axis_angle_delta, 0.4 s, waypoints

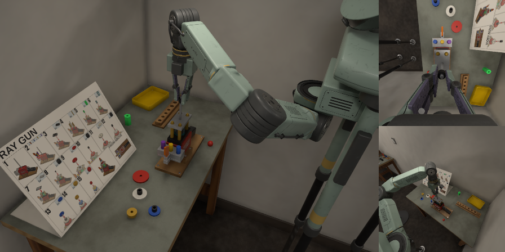R 625 116 1046, -1 0 -100, 100 8 -1, 16. Base. Camera 244 870 1571, 33 -72 -61, -89 -45 6

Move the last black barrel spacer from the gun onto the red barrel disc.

position: 0.9 2.1 4.3; rotation: 0.76 -0.52 -0.41 0.3; gripper: 1.2
base: 0.0 0.0 0.0
